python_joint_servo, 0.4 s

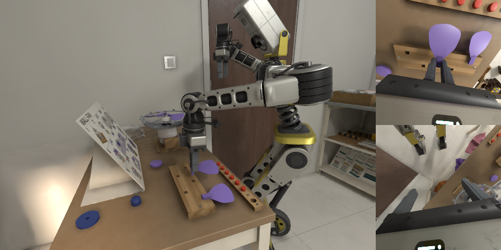R joints 119 5 -75 98 -58 102 -80, 275 48 343, 0 0 -100, 0 100 0, 110. L joints 93 109 -102 112 84 -80 39, 265 521 74, 4 3 -100, -58 81 0, 13. Torso joints 379. Base. Camera 54 1016 371, 39 -88 -28, -92 -39 -6
right.servo_j([2.080, 0.092, -1.304, 1.711, -1.012, 1.775, -1.394])
right.gripper.move(0.110)
left.servo_j([1.615, 1.905, -1.773, 1.951, 1.463, -1.388, 0.682])
left.gripper.move(0.013)
torso.move(0.379)
base.move(0.000, 0.000, 0.000)

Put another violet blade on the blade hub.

left.servo_j([1.695, 1.797, -1.712, 1.981, 1.505, -1.530, 0.515])
left.gripper.move(0.000)
